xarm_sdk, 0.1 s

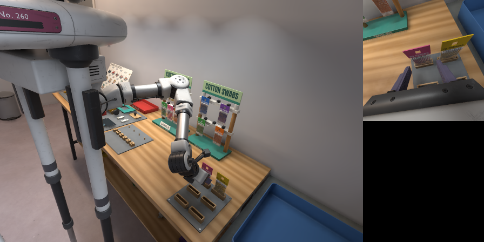R 403 -434 862, 67 -21 -71, -30 -95 0, 65. Base. Camera -168 -572 1404, 81 37 -45, 46 -88 10
arm.set_servo_cartesian([403.3, -433.5, 862.3, -179.9, -44.6, -17.4])
arm.set_gripper_position(501)
base.move(0.0, 0.0, 0.0)

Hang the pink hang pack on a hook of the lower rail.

arm.set_servo_cartesian([405.9, -433.4, 859.6, -179.9, -44.6, -17.4])
base.move(-0.1, -0.1, 0.0)
